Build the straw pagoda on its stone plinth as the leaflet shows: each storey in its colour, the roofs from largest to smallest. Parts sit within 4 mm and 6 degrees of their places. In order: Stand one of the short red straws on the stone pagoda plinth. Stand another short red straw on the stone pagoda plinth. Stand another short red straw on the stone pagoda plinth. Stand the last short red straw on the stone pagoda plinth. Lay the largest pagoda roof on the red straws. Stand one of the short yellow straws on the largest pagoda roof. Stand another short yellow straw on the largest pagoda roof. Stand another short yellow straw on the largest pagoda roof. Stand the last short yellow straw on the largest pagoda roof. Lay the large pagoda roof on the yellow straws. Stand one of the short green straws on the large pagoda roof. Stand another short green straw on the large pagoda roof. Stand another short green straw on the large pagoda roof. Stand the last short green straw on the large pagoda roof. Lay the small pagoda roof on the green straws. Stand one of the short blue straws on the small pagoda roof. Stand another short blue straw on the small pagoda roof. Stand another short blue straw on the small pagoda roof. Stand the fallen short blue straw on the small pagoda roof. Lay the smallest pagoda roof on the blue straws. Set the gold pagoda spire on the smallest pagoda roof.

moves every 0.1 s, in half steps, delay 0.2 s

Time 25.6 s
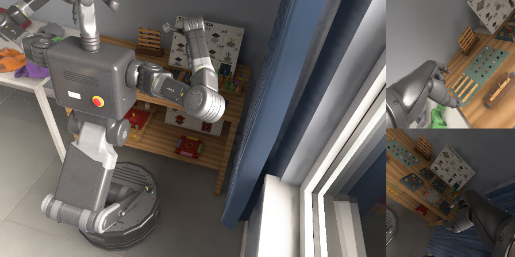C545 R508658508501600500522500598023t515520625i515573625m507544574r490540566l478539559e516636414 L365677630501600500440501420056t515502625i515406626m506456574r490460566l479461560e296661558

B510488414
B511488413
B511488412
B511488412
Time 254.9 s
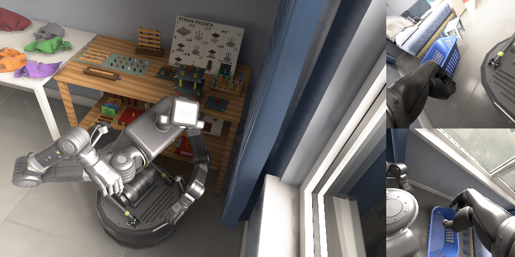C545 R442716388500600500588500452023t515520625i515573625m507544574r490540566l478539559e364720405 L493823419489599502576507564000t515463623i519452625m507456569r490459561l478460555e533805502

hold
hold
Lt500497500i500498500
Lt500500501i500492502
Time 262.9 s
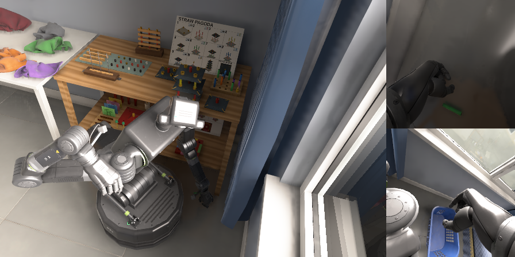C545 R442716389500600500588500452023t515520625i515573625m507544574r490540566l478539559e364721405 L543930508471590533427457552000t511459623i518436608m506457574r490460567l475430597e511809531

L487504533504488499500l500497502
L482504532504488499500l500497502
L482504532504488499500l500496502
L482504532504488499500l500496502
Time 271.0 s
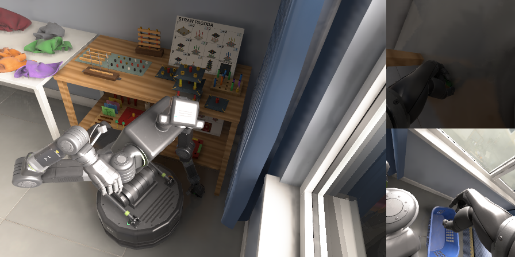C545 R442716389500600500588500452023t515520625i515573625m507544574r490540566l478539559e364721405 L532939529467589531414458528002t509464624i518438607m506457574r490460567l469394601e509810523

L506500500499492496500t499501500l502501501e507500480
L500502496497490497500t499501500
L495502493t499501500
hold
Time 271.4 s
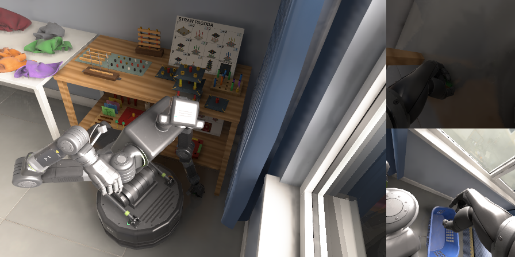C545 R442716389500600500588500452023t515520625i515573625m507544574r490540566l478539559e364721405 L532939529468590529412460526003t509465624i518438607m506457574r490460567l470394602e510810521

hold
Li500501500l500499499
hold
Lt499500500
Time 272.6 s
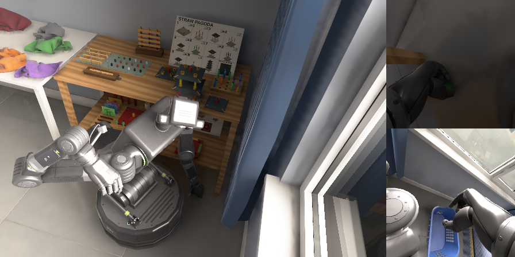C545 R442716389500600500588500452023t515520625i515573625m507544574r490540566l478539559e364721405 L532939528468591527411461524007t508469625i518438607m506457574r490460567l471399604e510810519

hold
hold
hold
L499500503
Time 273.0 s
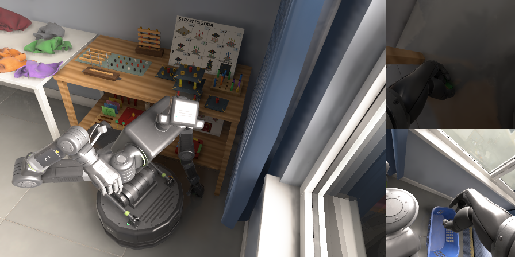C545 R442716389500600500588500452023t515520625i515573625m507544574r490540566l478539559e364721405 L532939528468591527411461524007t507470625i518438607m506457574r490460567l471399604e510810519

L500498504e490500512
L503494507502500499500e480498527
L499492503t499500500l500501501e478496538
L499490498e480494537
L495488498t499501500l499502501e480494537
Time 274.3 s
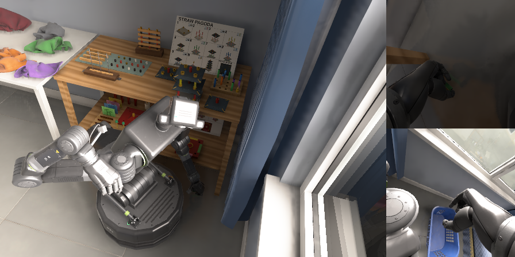C545 R442716389500600500588500452023t515520625i515573625m507544574r490540566l478539559e365721405 L532933528467590528412460524010t505473625i518438607m506457574r490460567l470401605e500807536

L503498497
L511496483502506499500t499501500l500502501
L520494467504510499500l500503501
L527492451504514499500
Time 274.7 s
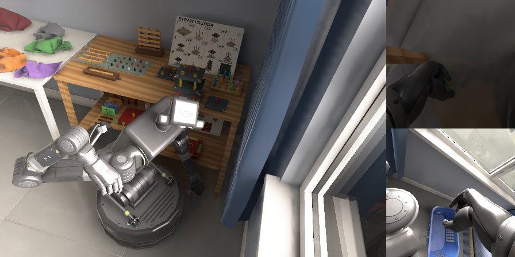C545 R442716389500600500588500452023t515520625i515573625m507544574r490540566l478539559e364721405 L532933528467590528412460524011t505474625i518438607m506457574r490460567l469402606e500807536

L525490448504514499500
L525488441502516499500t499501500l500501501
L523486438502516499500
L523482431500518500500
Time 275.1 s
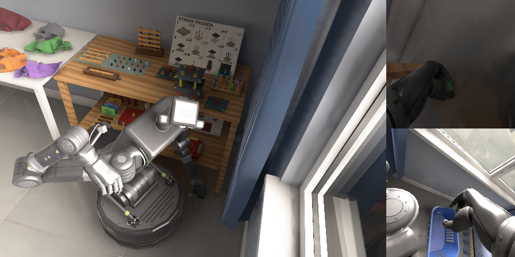C545 R442716389500600500588500452023t515520625i515573625m507544574r490540566l478539559e364721405 L537931520470590533414460531013t504475625i518438607m506457574r490460567l469405607e502808532

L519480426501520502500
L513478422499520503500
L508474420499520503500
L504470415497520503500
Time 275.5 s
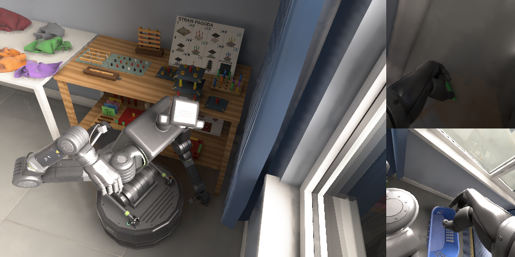C545 R442716389500600500588500452023t515520625i515573625m507544574r490540566l478539559e364721405 L542928506475589537418460541014t503476625i518438607m506457574r490460567l469406608e504809528

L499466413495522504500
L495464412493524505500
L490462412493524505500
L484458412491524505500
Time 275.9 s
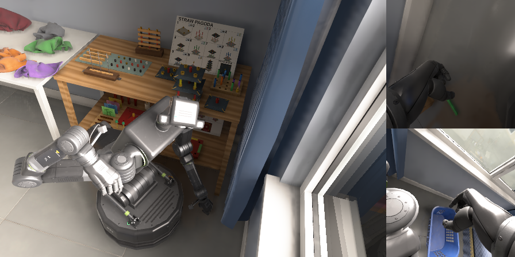C545 R442716389500600500588500452023t515520625i515573625m507544574r490540566l478539559e364721405 L543922488479590539426459554014t503476625i518438607m506457574r490460567l469406608e505810525

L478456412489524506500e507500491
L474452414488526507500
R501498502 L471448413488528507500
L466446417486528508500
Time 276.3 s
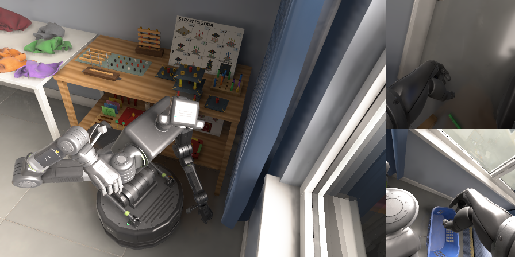C545 R442716389500600500588500452023t515520625i515573625m507544574r490540566l478539559e364721405 L540914470482591537439460568014t503476625i518438607m506457574r490460567l469406608e505810522

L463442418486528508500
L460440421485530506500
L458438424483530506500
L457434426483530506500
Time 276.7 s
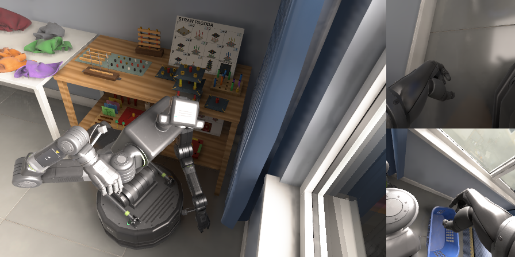C545 R442716389500600500588500452023t515520625i515573625m507544574r490540566l478539559e364720405 L533903452485594532456465583014t503476625i518438607m506457574r490460567l469406608e506810520

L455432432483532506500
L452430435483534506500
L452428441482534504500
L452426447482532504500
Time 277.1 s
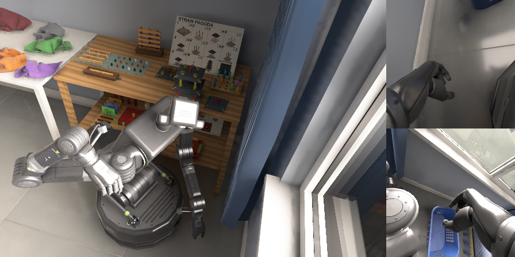C545 R442716389500600500588500452023t515520625i515573625m507544574r490540566l478539559e364720405 L524889436488596524477474594014t503476625i518438607m506457574r490460567l469406608e507810518

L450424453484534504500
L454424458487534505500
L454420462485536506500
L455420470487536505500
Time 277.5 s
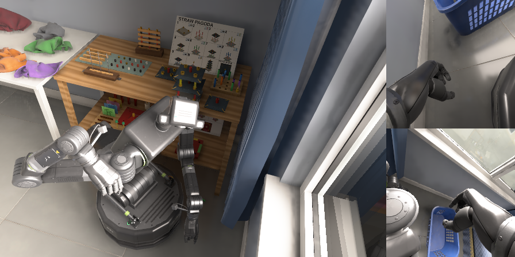C545 R442716389500600500588500452023t515520625i515573625m507544574r490540566l478539559e364720405 L514875424490598515501485599014t503476625i518438607m506457574r490460567l469406608e510810516

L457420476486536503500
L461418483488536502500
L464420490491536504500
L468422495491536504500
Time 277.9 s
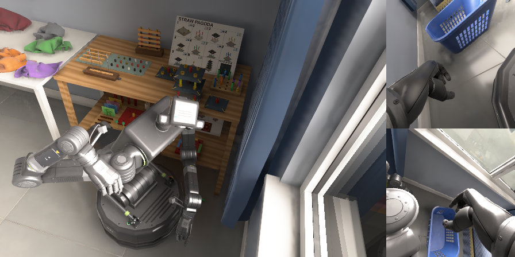C545 R442716389500600500588500452023t515520625i515573625m507544574r490540566l478539559e364720405 L505858417491599508527495596014t503476625i518438607m506457574r490460567l469406608e514810513

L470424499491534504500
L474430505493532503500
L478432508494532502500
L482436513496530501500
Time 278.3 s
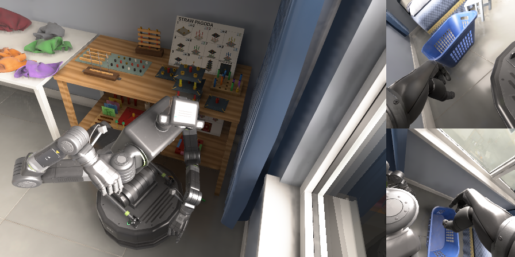C545 R442716389500600500588500452023t515520625i515573625m507544574r490540566l478539559e364720405 L498842415491600503551502586014t503476625i518438607m506457574r490460567l469406608e520809509

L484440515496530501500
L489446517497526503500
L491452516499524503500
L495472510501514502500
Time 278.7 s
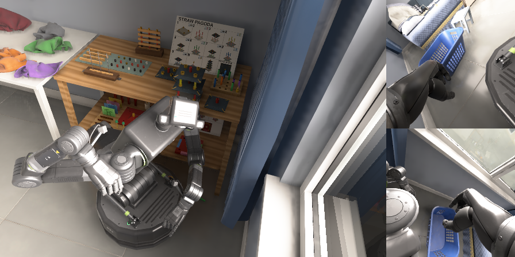C545 R442716389500600500588500452023t515520625i515573625m507544574r490540566l478539559e364720405 L494829417491600501568505573014t503476625i518438607m506457574r490460567l469406608e525808504

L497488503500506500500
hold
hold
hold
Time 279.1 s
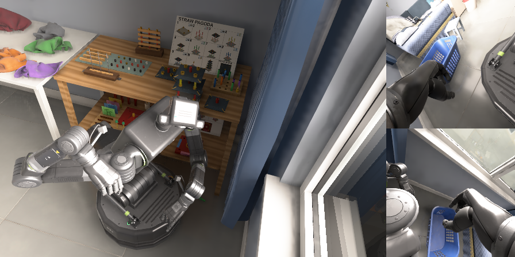C545 R442716389500600500588500452023t515520625i515573625m507544574r490540566l478539559e364720405 L493823419490599502576507564014t503476625i518438607m506457574r490460567l469406608e528806501

L504518494500490500500
L508536488502480499500
L512550487502474499500
L514552486504472499500
L515558490504470499500
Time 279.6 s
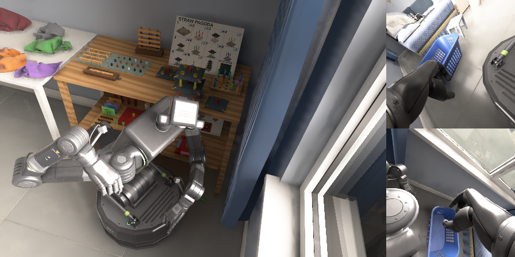C545 R442716389500600500588500452023t515520625i515573625m507544574r490540566l478539559e364720405 L493827418490599502572506569014t503476625i518438607m506457574r490460567l469406608e527807503

L520562490504468499500
L524568495506466498500
L528570500507466497500
L532572505507466497500
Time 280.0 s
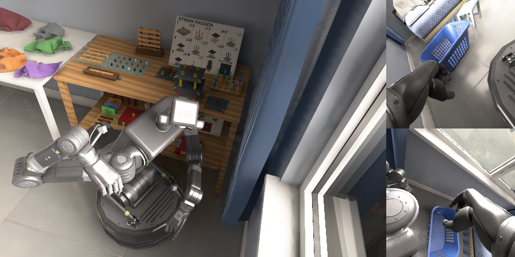C545 R442716389500600500588500452023t515520625i515573625m507544574r490540566l478539559e364720405 L497839415490599503555503583014t503476625i518438607m506457574r490460567l469406608e522809507

L536574510509464496500
L536576516509464496500
L540576521511464496500
L543578529513464495500
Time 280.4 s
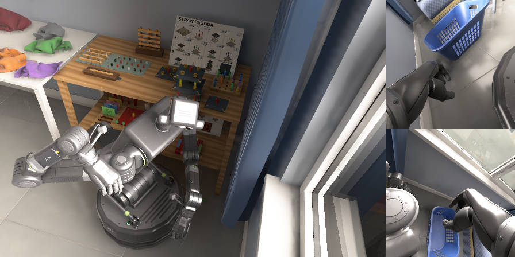C545 R442716389500600500588500452023t515520625i515573625m507544574r490540566l478539559e364720405 L503855416490599507533496594014t503476625i518438607m506457574r490460567l469406608e517810512

L545574534514464497500
L546574542514466497500
L548572548513466495500
L550572552515466494500
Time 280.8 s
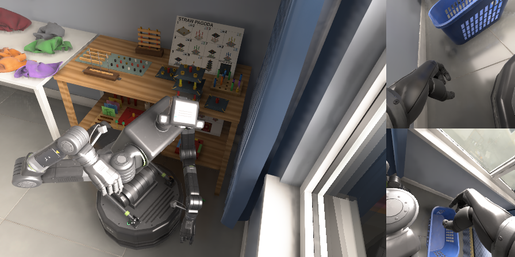C545 R442716389500600500588500452023t515520625i515573625m507544574r490540566l478539559e364720405 L512871422490598514507487599014t503476625i518438607m506457574r490460567l469406608e512810515

L549570556515466494500
L547566561515468494500
L545566568517468494500
L544562571517468494500
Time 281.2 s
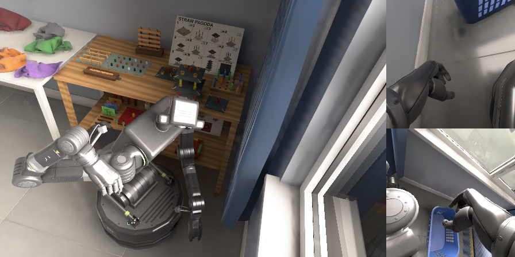C545 R442716389500600500588500452023t515520625i515573625m507544574r490540566l478539559e364720405 L522886433488597522483477596014t503476625i518438607m506457574r490460567l469406608e509810518

L543560576517468494500
L542558578515470494500
L537554576514474492500
L524532551509484495500
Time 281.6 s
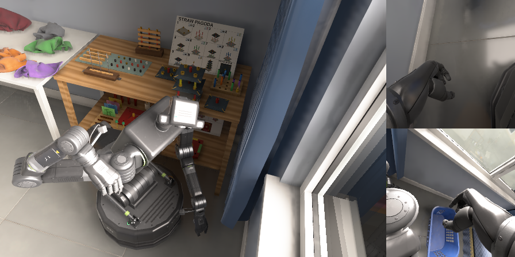C545 R442716389500600500588500452023t515520625i515573625m507544574r490540566l478539559e364720405 L531900448485594530460467585014t503476625i518438607m506457574r490460567l469406608e507810520

hold
hold
L499498498500500500500
Lt503494500r500502500l501497499
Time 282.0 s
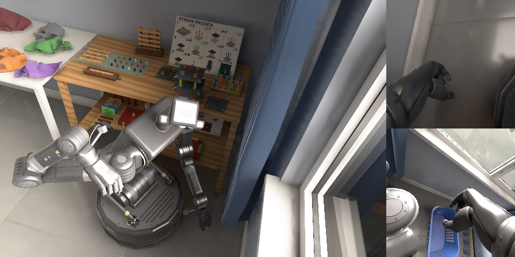C545 R442716389500600500588500452023t515520625i515573625m507544574r490540566l478539559e364720405 L537907458484593534449463577014t503476625i518438607m506457574r490460567l469406608e507810521

Lr500500502l501498499
Lt503494500r499500502l502498499
Lt502493499r499500502
Lt501493499r499500502l501498499
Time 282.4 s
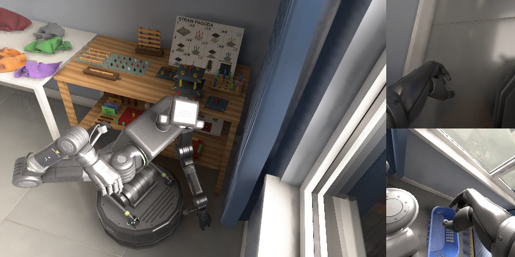C545 R442716389500600500588500452023t515520625i515573625m507544574r490540566l478539559e364720405 L536907458484593534449462577010t505472625i518438607m506457574r490461567l470405607e507810521

Lt501493499r499500502
Lt501494499r499500502
Lr499500502
Lr500500502
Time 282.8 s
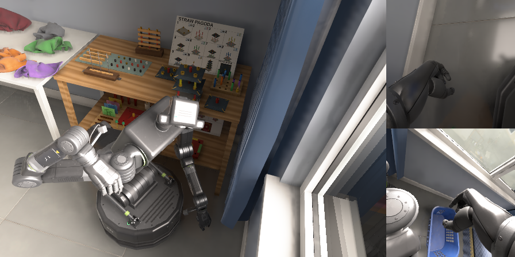C545 R442716389500600500588500452023t515520625i515573625m507544574r490540566l478539559e364720405 L536907458484593534449463577002t507464625i518438607m506457574r489460570l471405607e507810521

Lr500500502
Lr500499502
Lr500499502
Lr500499502
Lr500499502 B501499499
Lt500501500r500499502 B507494492
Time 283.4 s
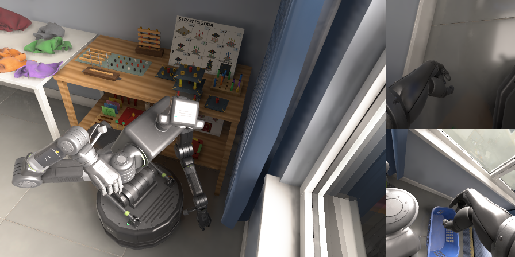C545 R442716389500600500588500452023t515520625i515573625m507544574r490540566l478539559e364720405 L536907458484593534449463577000t508460624i518438607m506457574r488460574l471405607e507810521

Lr500499502 B516487480
L500500500r500499502 B523482473
Lr500499502 B520484477
Lt500499500r500499502
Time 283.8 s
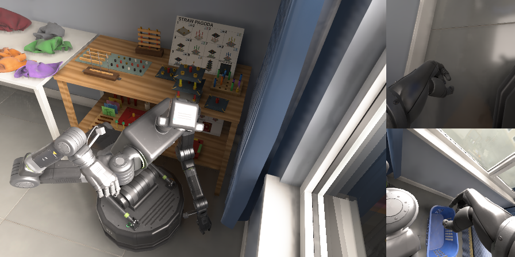C545 R440715385500600499586500448023t515520625i515573625m507544574r490540566l478539559e363720403 L537907450485593534452463579000t508461624i518438607m506457574r488459576l471404607e508810516

Lr500499502
Lr500499502
Lt500501500r500499502
Lt500501500r500499502
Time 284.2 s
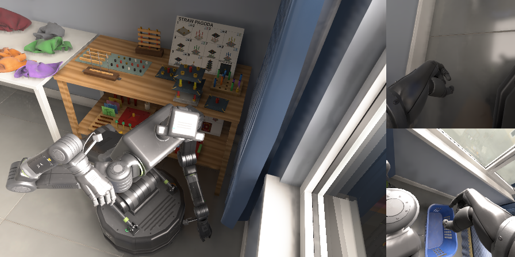C545 R438715380500600499584500446023t515520625i515573625m507544574r490540566l478539559e362720400 L537907442486593535454463581000t508461624i518438607m506457574r488457579l471404607e511810507

Lr500499502
Lr500499502
Lt500499500r500499502
Lr500499502
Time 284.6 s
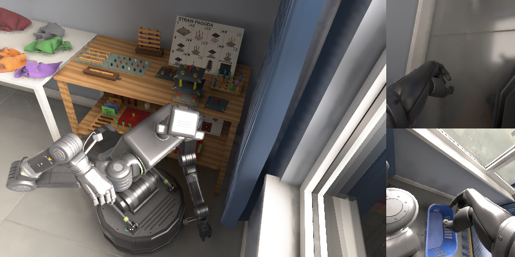C545 R438716379500600500584500446023t515520625i515573625m507544574r490540566l478539559e362721401 L537907443486593535454463581000t508461624i518438607m506457574r488456581l471404607e511810507

Lr500499502
Lr500495507l499496498
L503502514503506501500t501499500r500494508l499495498
L506506534505512502500r500494508
L511510551506518504500r500493507l499495497
L513512562508522503500r500492507l499495497
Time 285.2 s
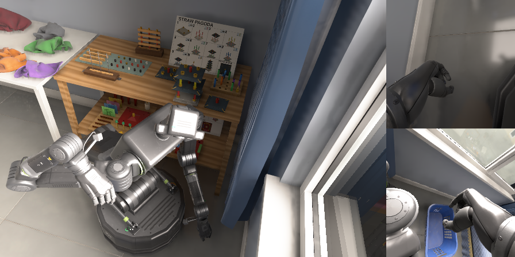C545 R438716379500600500584500446023t515520625i515573625m507544574r490540566l478539559e362720401 L537907444487592536455462581000t508460624i518438607m506457574r488452589l471403606e512810507

L514514570508524505500r500492507l498493496
L514514576510526505500r500491506l498491494
L515516584510530505500r500490506l498492495
L514518587511532507500r500491505
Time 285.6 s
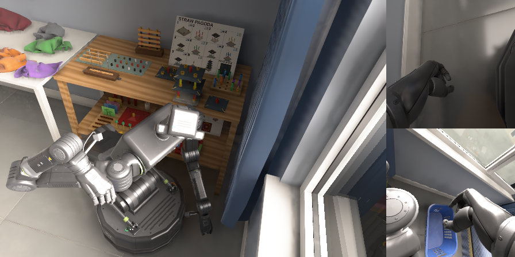C545 R438716380500600500584500446023t515520625i515573625m507544574r490540566l478539559e362720401 L540910456490590543469456584000t509459624i518438607m506457574r488442598l469395602e517809514

L513518591511532507500r500494504l499496497
L513518591513532506500r500496504l499496497
L511518598514534508500r500497504l499496496
L511518598514534508500r500497503l499496496
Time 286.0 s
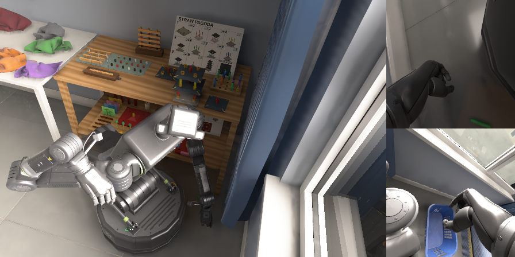C545 R438716380500600500584500446023t515520625i515573625m507544574r490540566l478539559e362721400 L543914474497586551490449585000t509459624i518438607m506457574r488431605l468389598e524806523

L510518599513534506500r500497503l499496496
L507518598513534506500r500497503
L504518597513534506500r500497503
L504516595513532506500r500497503l498496496
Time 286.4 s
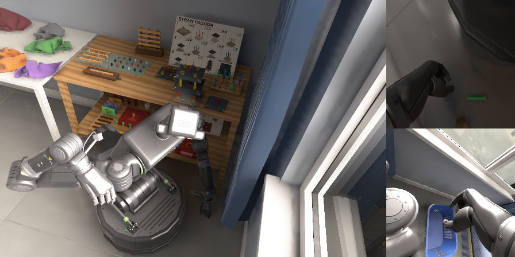C545 R438716380500600500584500446023t515520625i515573625m507544574r490540566l478539559e362721400 L545917495507580559513441579000t509460624i518438607m506457574r488428609l467387596e530803529

L500514590511530507500r500497503
L501512587511530507500r500497503
L496512581511528507500r500496503
L495510572510524505500r499496503
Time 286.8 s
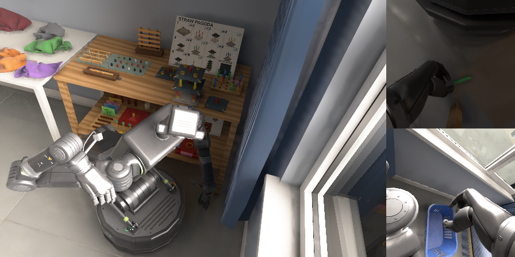C545 R438716380500600500584500446023t515520625i515573625m507544574r490540566l478539559e362721400 L546921515518576563533435568000t509460624i518438607m506457574r488423614l466385594e533801532

L495508566508522503500r499496502
L493506556506520504500r500496502
L494504536505512502500r500495502
L497502516r500496502
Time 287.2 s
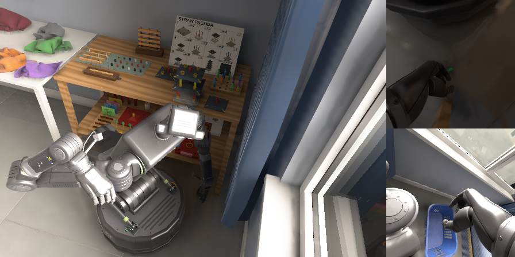C545 R438716380500600500584500446023t515520625i515573625m507544574r490540566l478539559e362721400 L546923530527572564547432556000t509460624i518438607m506457574r488418617l466384594e534800534

Lr500496502
Lr500496502
L499498498r500495501l500498498
Lr500496501
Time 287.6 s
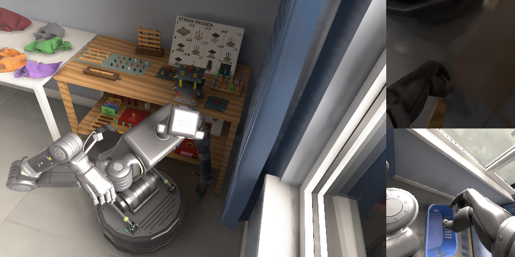C545 R438716380500600500584500446023t515520625i515573625m507544574r490540566l478539559e362721400 L545924535530571564551431552000t509460624i518438607m506457574r488413620l466384594e533800534

L499502503499500496500
L492512507494502483500
L486520509488500475500
L489520506491500482500
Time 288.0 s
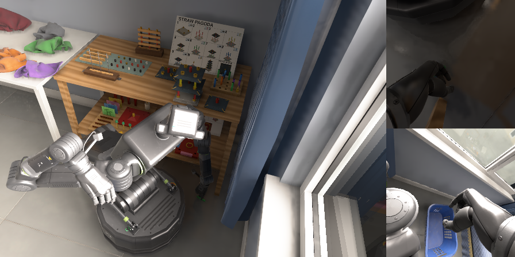C545 R438716380500600500584500446023t515520625i515573625m507544574r490540566l478539559e362721400 L545924535531571564550431552000t509460624i518438607m506457574r488407622l466384593e533800534

L496518501
L501516497
L499514498
L500510500
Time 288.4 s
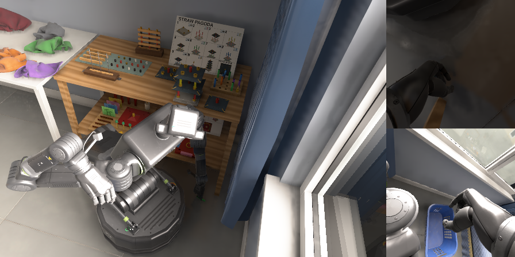C545 R438716380500600500584500446023t515520625i515573625m507544574r490540566l478539559e362720400 L544928536539570560542428556000t509460624i518438607m506457574r488407622l466384593e527802533

L497508497500498500500r499494499
L492504495501488502500r498490498
L489502493500476504500r498487498
L486502492500470504500r498485498
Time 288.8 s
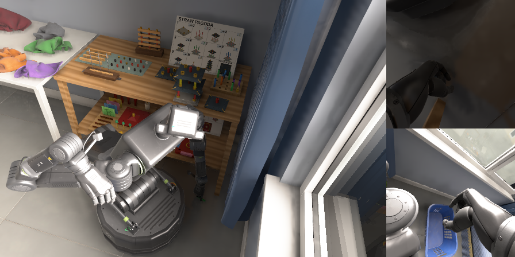C545 R438716380500600500584500446023t515520625i515573625m507544574r490540566l478539559e362720400 L544930537539570560541428556000t509460624i518438607m506457574r488413622l466383593e527803529

L487502494501468504500r499486498l499498498
L484500491502464506500r500487498l497497496
L483500489500462506500r503488498l496497496
L479502484500462506500r505489499l496497496
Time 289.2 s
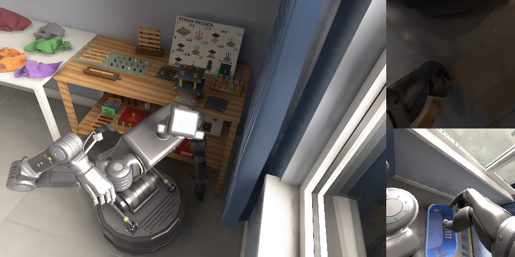C545 R438716380500600500584500446023t515520625i515573625m507544574r490540566l478539559e362721400 L541930536525571566531430564000t509460624i518438607m506457574r486408621l467382591e527803529

L478502481500462506500r507490499l499499499
L476502477499460509500r507491499l501500500
L477500479497460510500r505491499l502501501
L478500476497460508500r502490499l502502502
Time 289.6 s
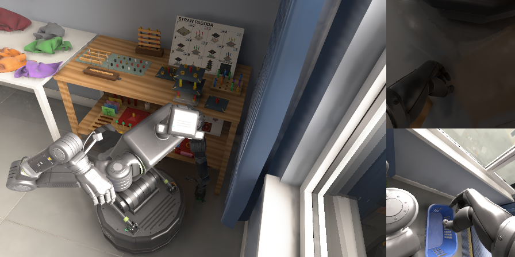C545 R438716380500600500584500446023t515520625i515573625m507544574r490540566l478539559e362721400 L538930534505572569515431571000t509460624i518438607m506457574r488408621l463381590e527804528

L480500475498458507500r497489499
L482500475498458507500r493489499
L483500472496460506500r492488499l499496496
L487500471496462506500r491487498
